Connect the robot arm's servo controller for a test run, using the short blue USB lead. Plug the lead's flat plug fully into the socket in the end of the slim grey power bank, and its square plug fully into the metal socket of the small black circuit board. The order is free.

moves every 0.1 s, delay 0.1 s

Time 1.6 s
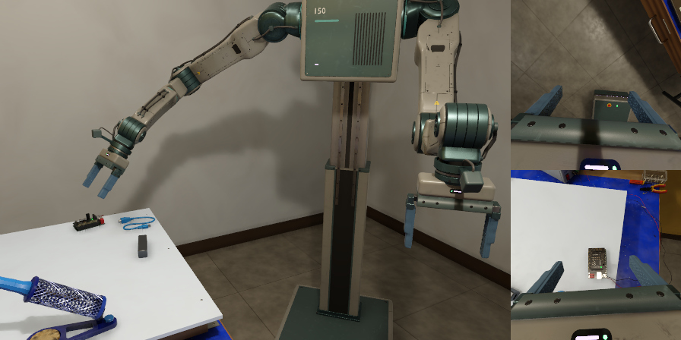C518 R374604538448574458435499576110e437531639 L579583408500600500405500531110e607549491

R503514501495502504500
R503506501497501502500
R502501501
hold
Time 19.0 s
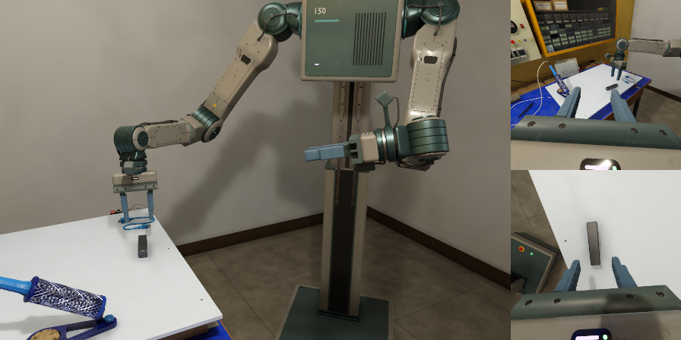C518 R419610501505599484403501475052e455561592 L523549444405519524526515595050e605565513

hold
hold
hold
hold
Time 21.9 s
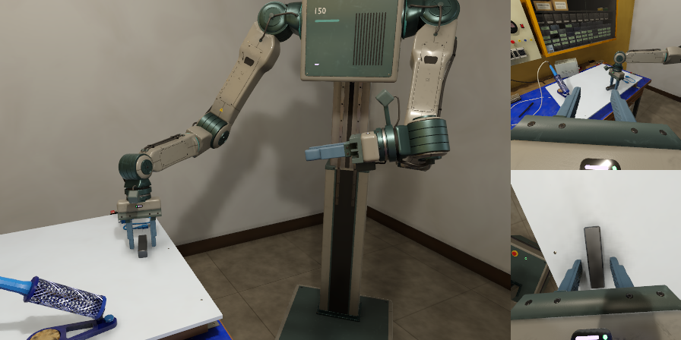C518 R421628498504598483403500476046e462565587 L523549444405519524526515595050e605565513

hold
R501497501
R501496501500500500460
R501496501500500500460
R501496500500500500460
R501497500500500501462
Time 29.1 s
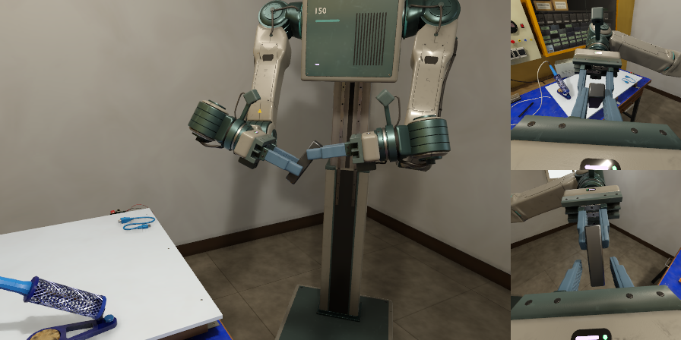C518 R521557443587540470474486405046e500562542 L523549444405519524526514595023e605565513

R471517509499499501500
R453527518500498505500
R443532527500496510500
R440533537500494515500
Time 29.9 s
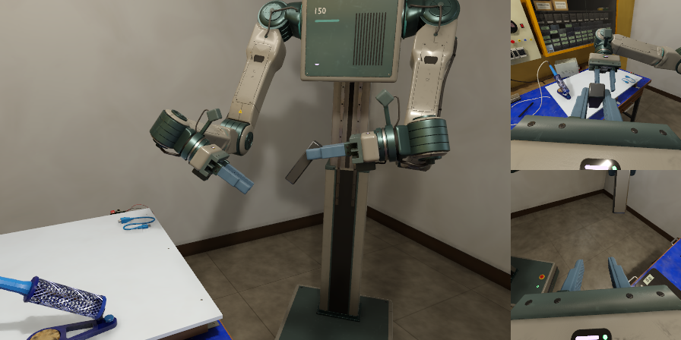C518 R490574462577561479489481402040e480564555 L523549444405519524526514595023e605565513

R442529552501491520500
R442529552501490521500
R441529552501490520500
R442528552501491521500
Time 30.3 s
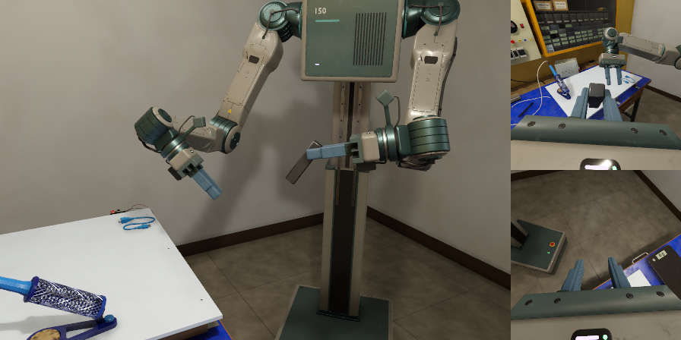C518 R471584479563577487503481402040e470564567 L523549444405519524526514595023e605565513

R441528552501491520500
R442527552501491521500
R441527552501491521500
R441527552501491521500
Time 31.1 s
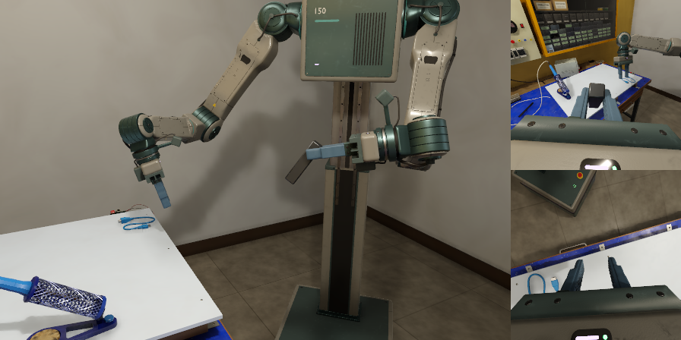C518 R432603512525597497529490405040e453560597 L523549444405519524526514595023e605565513

R443525549501491520500
R450523543501492518500
R459518536501493515500
R474511523500496510500
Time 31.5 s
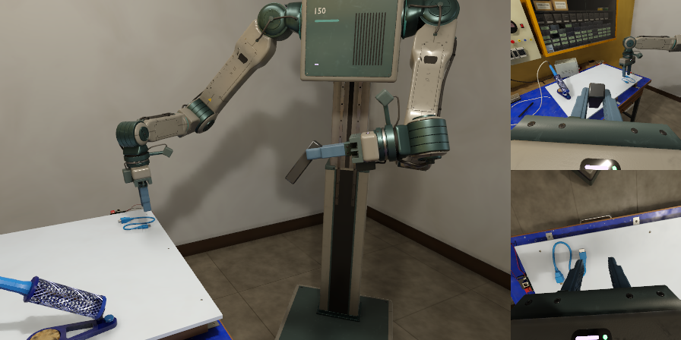C518 R415611526505600500539498408040e449555610 L523549444405519524526514595023e605565513

R487505512
hold
hold
hold
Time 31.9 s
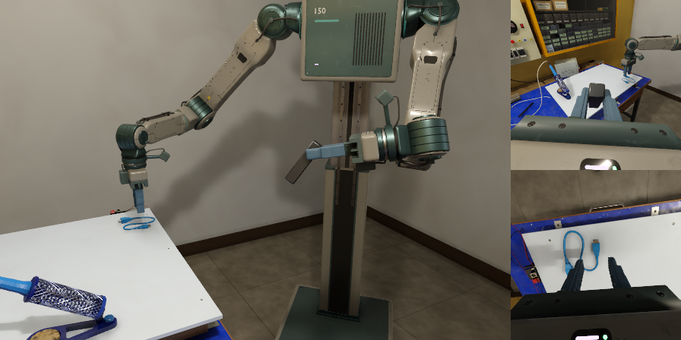C518 R411613529500600500541500409040e448554612 L523549444405519524526514595023e605565512

R501498501
R502504501500500500494
R504514502
R506525502
R507531503500500501500
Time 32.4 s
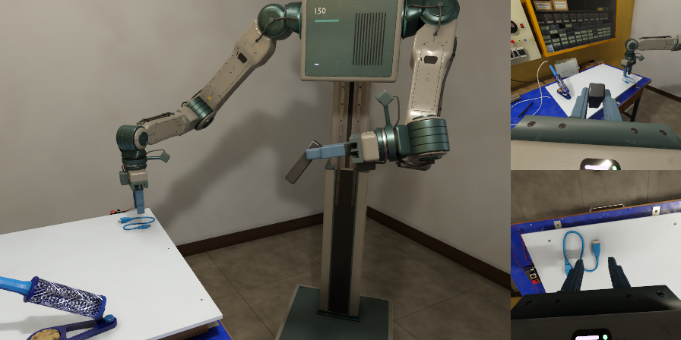C518 R412616529500600500541500409040e450556612 L523549444405519524526514595023e605565512

R507532502
R505527502
R503519501
hold
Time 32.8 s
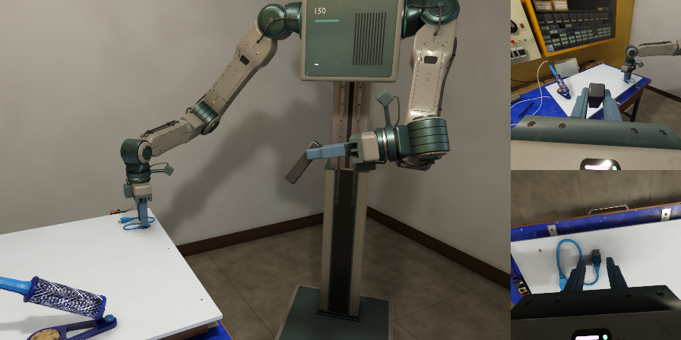C518 R413626530500600500541500409034e454560611 L523549444405519524526514595023e605565512

hold
hold
R501501500
hold
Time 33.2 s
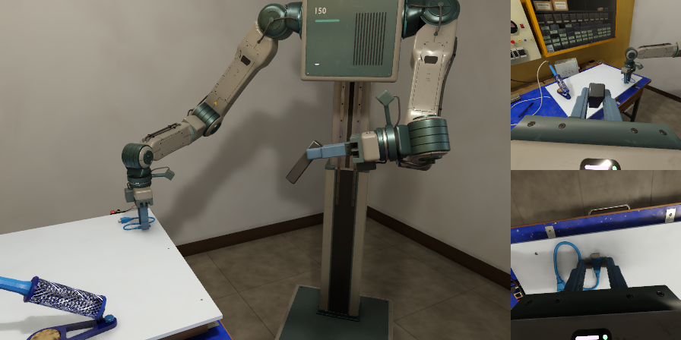C518 R413627530499600500541500409034e454560610 L523549444405519524526514595023e605565513

hold
R501503500500501499500
R501505500
R501499500500500500500
hold
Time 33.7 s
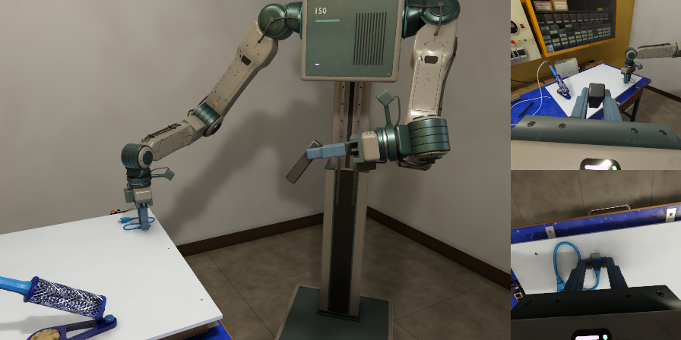C518 R413627530500600501540501408034e454560609 L523549444405519524526515595023e605565512

R501499500499500500500
hold
hold
hold
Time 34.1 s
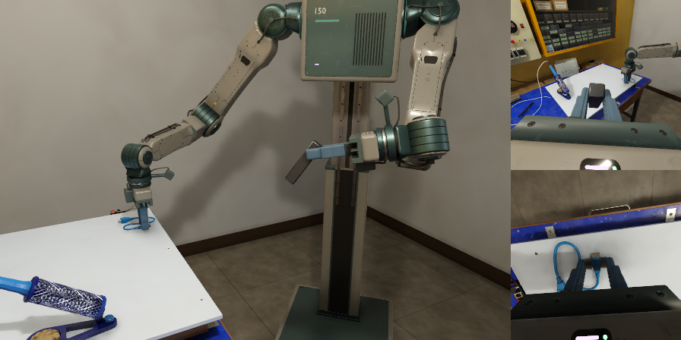C518 R413627530500600501540501408034e454560610 L523549444405519524526514595023e605565512

hold
R501498500499500499500
R501498500499501499489
hold
R501498500
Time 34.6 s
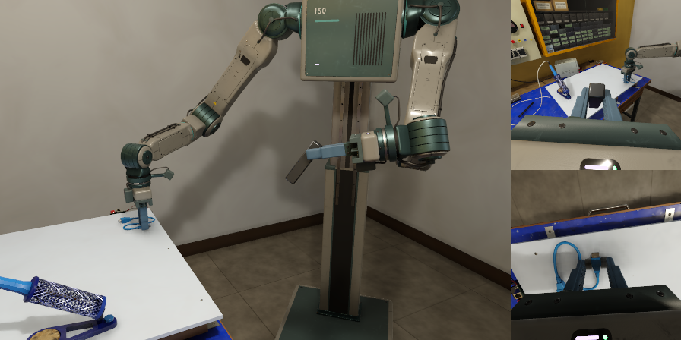C518 R413627530501600500540500408024e454560610 L523549444405519524526514595023e605565512

hold
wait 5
R501499501
R500500501500499501500
R500501501
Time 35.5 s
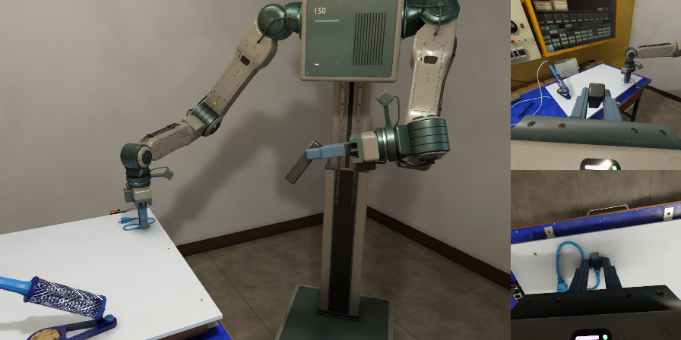C518 R413627529501600500540500408023e454560610 L523549444405519524526514595023e605565512

R501502501
R501503501
R501499501
hold
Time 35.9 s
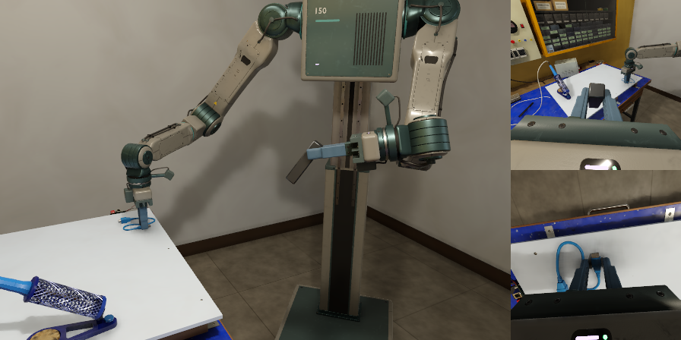C518 R413627529500600500540500409023e454560610 L523549444405519524526514595023e605565513

hold
hold
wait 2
R500496501
R500494501
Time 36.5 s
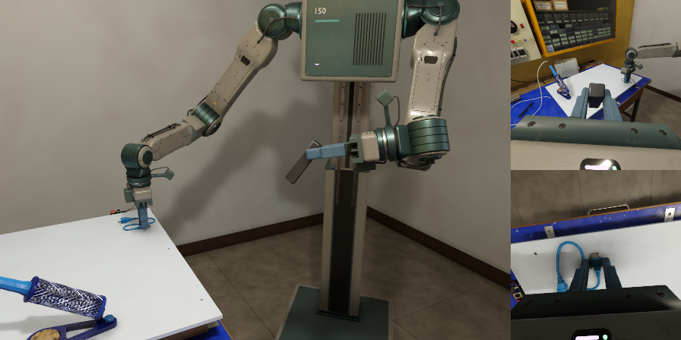C518 R413627530500600500540500408023e454560610 L523549444405519524526514595023e605565512

hold
R501495500
hold
hold
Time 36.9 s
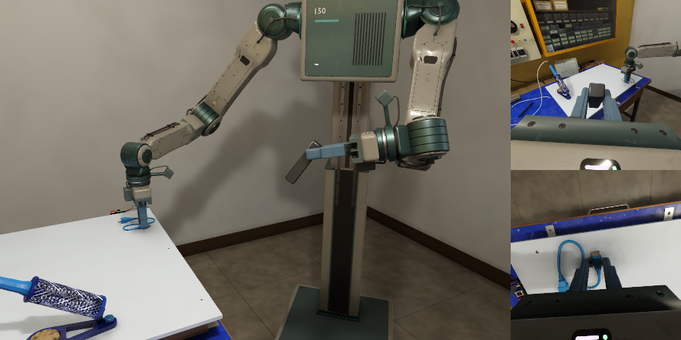C518 R413626530500600500540500408023e454560610 L523549444405519524526514595023e605565512

R502498501500500500496
hold
hold
R501498501
hold
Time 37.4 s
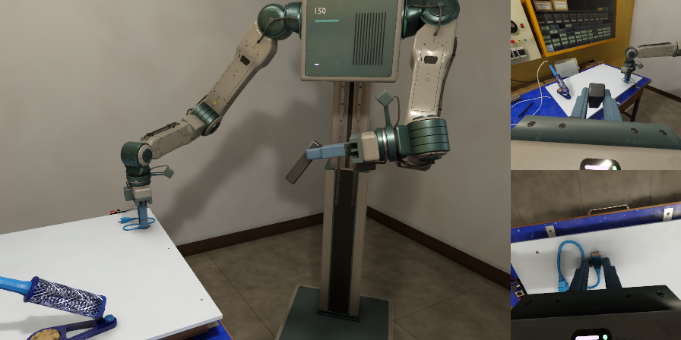C518 R413626530500600500540500408019e454560610 L523549444405519524526514595023e605565512

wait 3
R500498500500499500500
R499498499500497500500
R498499498500496500500
hold
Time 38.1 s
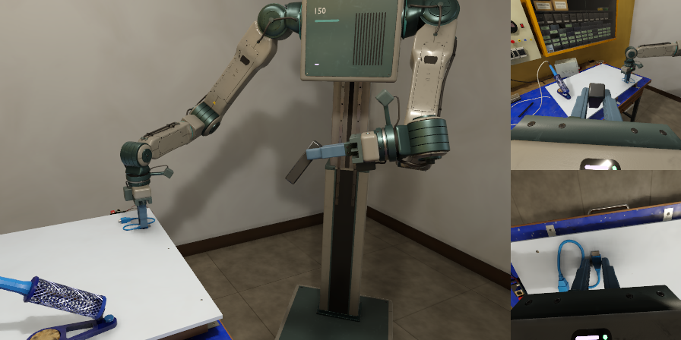C518 R413626529500600500542500409019e453559610 L523549444405519524526514595023e605565512

R500500499
R501501500
R501502501
R501503501
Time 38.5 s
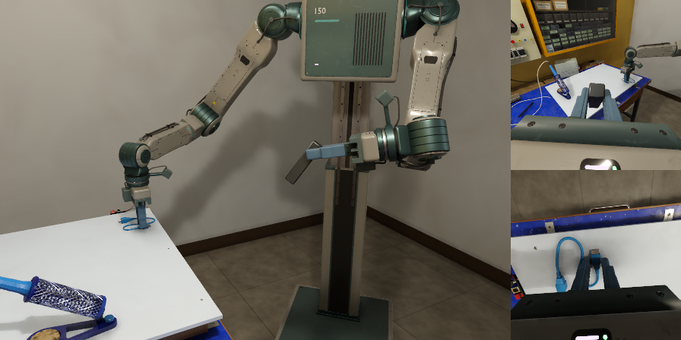C518 R412626529500600500544500410019e454560609 L523549444405519524526514595023e605565512

R501502501
R501502501
R501501500
R501501500
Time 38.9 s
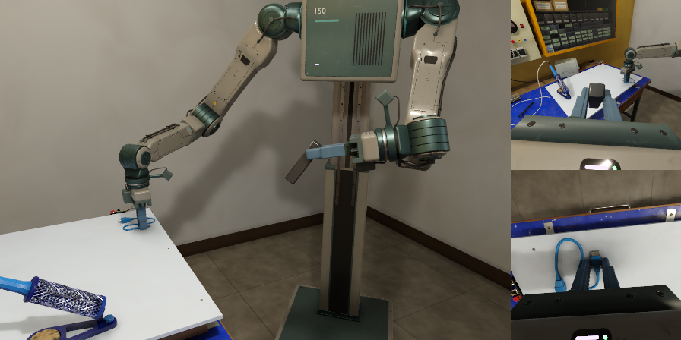C518 R412628529500600500544500410019e454560609 L523549444405519524526514595023e605565512

R501501500
R501501501
R501502501
R501498501
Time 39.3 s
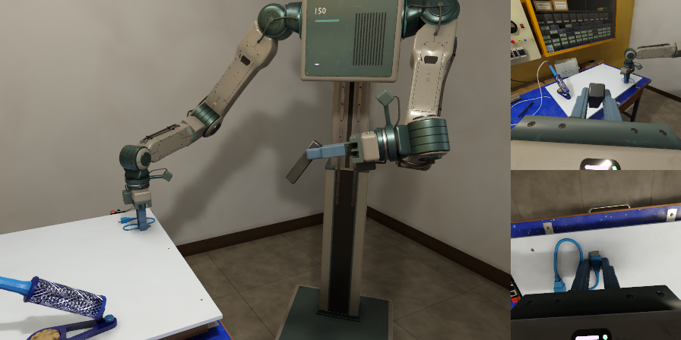C518 R412628529500600500544500410019e454560608 L523549444405519524526514595023e605565512

hold
hold
hold
hold
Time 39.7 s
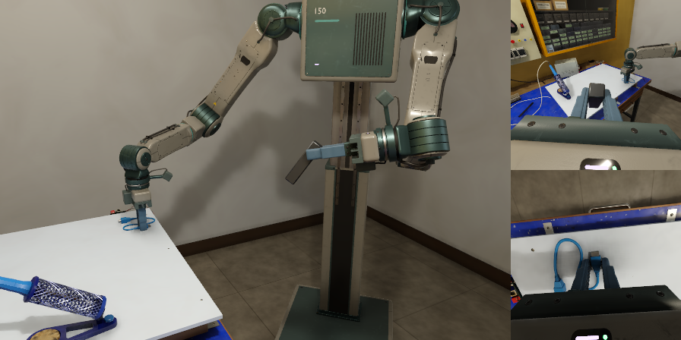C518 R412628529500600500544500410019e454560609 L523549444405519524526514595023e605565512

hold
R501498501499499501500
R502498501499499501481
hold
hold
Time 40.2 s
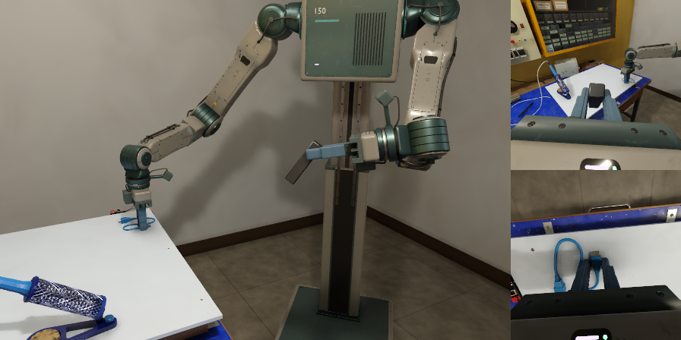C518 R412628529499600499544500410019e454560609 L523549444405519524526514595023e605565512

R501498501
hold
hold
hold
hold
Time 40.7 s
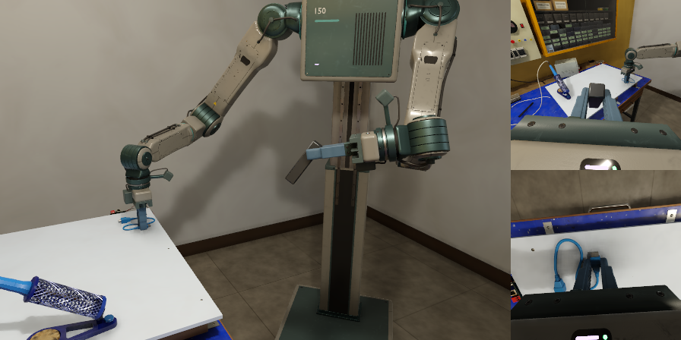C518 R412628529499600499544500410015e454560609 L523549444405519524526514595023e605565512

R502482500500501499500
R504464499500502497500
R510446493500504493500
R518437487500506489500
R528435478500508486500
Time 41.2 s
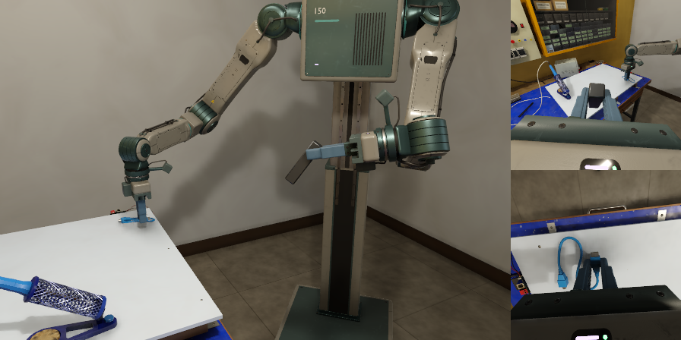C518 R414617528503600499542498409015e449556611 L523549444405519524526514595023e605565512

R536436471500509484500
R542439466500509484500
R544440464499509483500
R545440463499509484500
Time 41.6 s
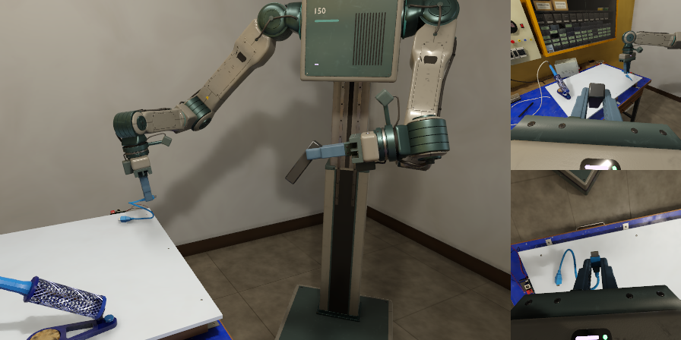C518 R424598519520598498532491406015e446554603 L523549444405519524526514595023e605565512

R546441463499509484500
R546441463495510484500
R547443462492512484500
R549449460491513483500
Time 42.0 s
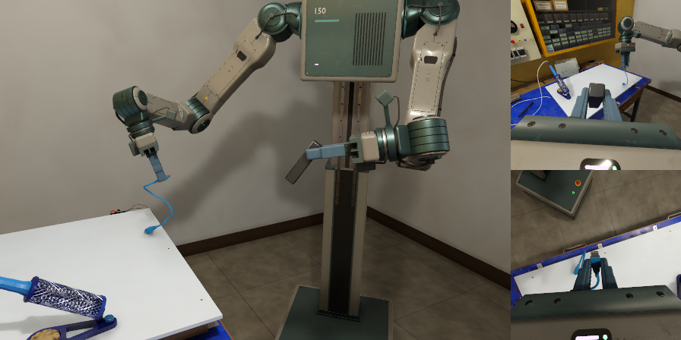C518 R439579506536593492519484403015e447554593 L523549444405519524526514595023e605565513

R553457456492513483500
R557472451495511482500
R560485447499509483500
R562499445502507483500
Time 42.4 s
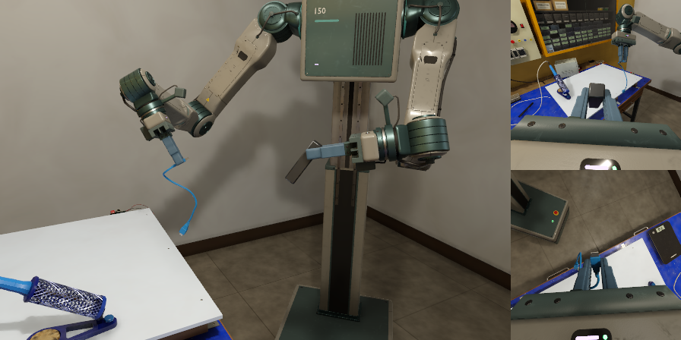C518 R455567492551584478502474403015e454558580 L523549444405519523526515595023e605565513

R562507444505505484500
R562512444505504484500
R562514445505504484500
R562515445503506485500
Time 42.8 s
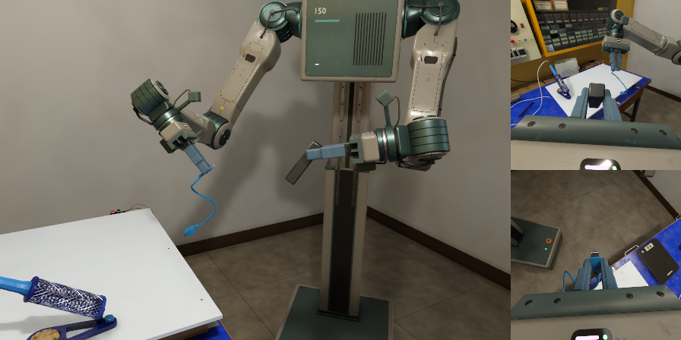C518 R474569473564574479492479402015e471562562 L523549443405519524526514595023e605565513

R562514446502508485500
R562512446500509485500
R561508448499509486500
R556499457499507489500
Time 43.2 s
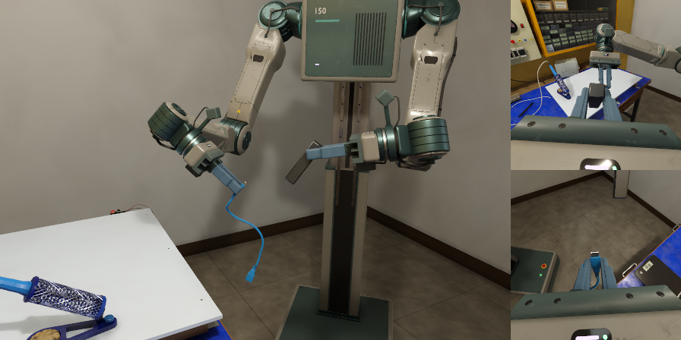C518 R494574455574562475481484403015e486563550 L523549444405519523526514595023e605565513

R549490467499505492500
R536483480
R524482491500502498500
R513485498
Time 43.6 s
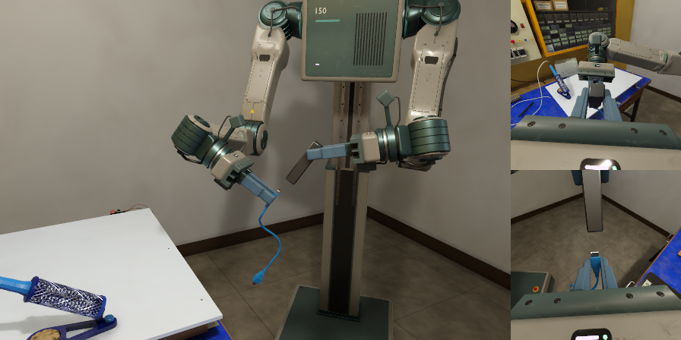C518 R509572444578555471475486404015e495562544 L523549443405519524526514595023e605565513

hold
hold
hold
hold
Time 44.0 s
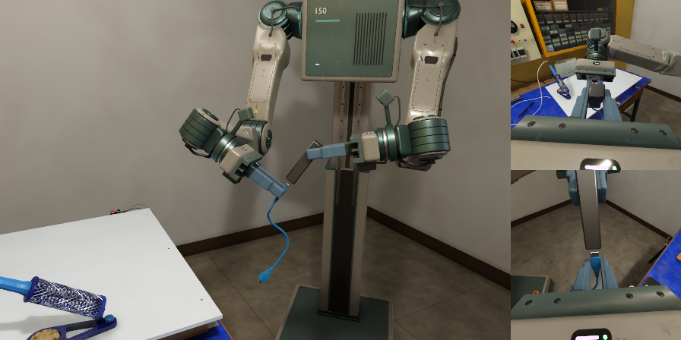C518 R511569444578555470474486405015e496562543 L523549444405519524526514595023e605565513

hold
hold
hold
hold
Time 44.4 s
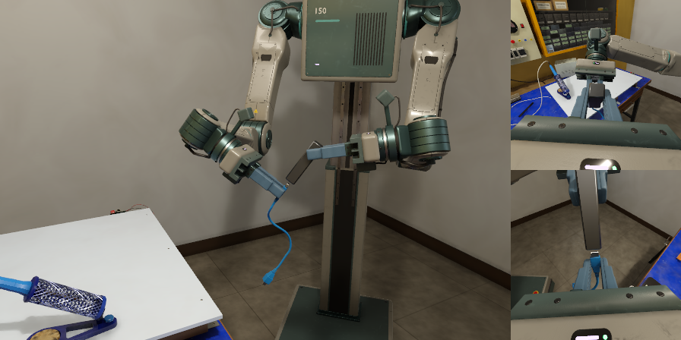C518 R511569444578555470474486405015e496562543 L523549444405519524526514595023e605565513

hold
hold
hold
hold
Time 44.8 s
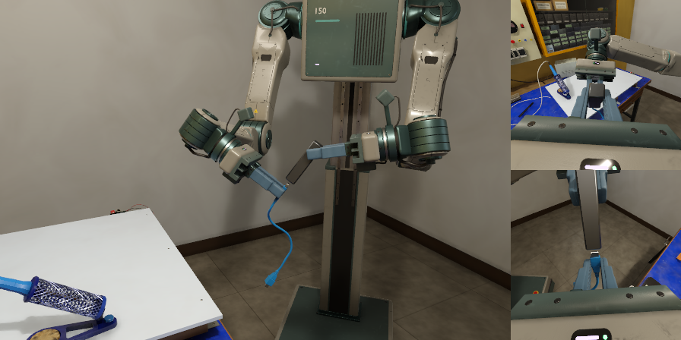C518 R511569444578555470474486405015e496562543 L523549444405519524526514595023e605565513

hold
hold
R501497501
R502496501
